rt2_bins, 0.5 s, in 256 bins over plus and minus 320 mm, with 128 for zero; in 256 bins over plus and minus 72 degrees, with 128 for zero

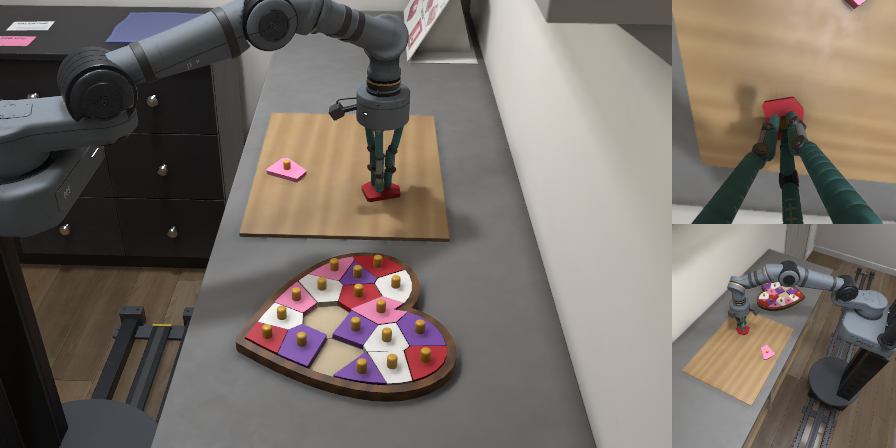R 650 295 835, 0 0 -100, -78 62 0, 14. Base. Camera 663 -1019 1622, -6 83 -56, 100 7 0

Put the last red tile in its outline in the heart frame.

0 127 122 141 128 128 131 239 128 128 128
